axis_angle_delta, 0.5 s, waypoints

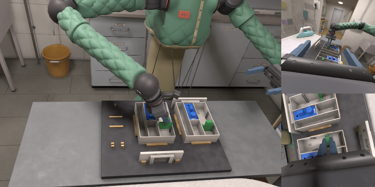R 795 -260 108, 0 50 -87, 100 -2 -1, 10. L 781 77 293, 17 -98 -7, -99 -17 1, 110. Camera 1407 -528 825, -72 17 -67, 13 98 11

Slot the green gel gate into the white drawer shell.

right position: 0.0 0.0 -2.2; rotation: 0.84 -0.37 -0.39 0.9; gripper: 0.0
left position: 0.0 0.0 0.0
